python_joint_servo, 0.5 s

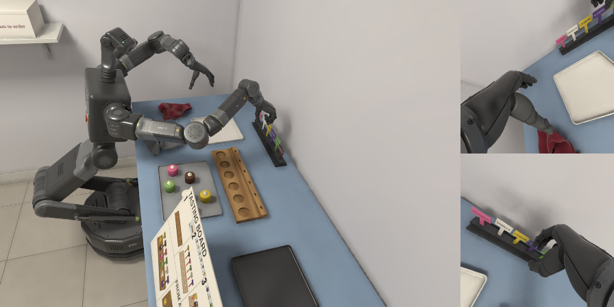R joints 99 36 -56 62 54 -85 27, 708 -327 965, -1 0 -100, 99 -17 -1, 30, tips 15 24 124, 23 70 125, 6 69 125, -10 41 66, -22 39 59. L joints 122 17 -79 99 76 -98 80, 505 -9 1021, 0 0 -100, -100 0 0, 96, tips 15 12 123, 21 -106 124, 4 -106 125, -13 -107 122, -28 -104 102. Torso joints 159. Base. Camera 42 -1312 1770, 34 67 -66, 91 -40 7
right.servo_j([1.735, 0.632, -0.977, 1.088, 0.944, -1.488, 0.470])
right.gripper.move(0.030)
right.move_thumb(0.015, 0.024, 0.124)
right.move_index(0.023, 0.070, 0.125)
right.move_middle(0.006, 0.069, 0.125)
right.move_ring(-0.010, 0.041, 0.066)
right.move_little(-0.022, 0.039, 0.059)
left.servo_j([2.138, 0.295, -1.383, 1.736, 1.321, -1.716, 1.399])
left.gripper.move(0.096)
left.move_thumb(0.015, 0.012, 0.123)
left.move_index(0.021, -0.106, 0.124)
left.move_middle(0.004, -0.106, 0.125)
left.move_ring(-0.013, -0.107, 0.122)
left.move_little(-0.028, -0.104, 0.102)
torso.move(0.159)
base.move(0.000, 0.000, 0.000)

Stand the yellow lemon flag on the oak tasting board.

right.servo_j([1.776, 0.493, -0.994, 0.887, 0.902, -1.424, 0.431])
right.move_middle(0.006, 0.068, 0.125)
left.servo_j([2.139, 0.293, -1.382, 1.737, 1.322, -1.717, 1.400])
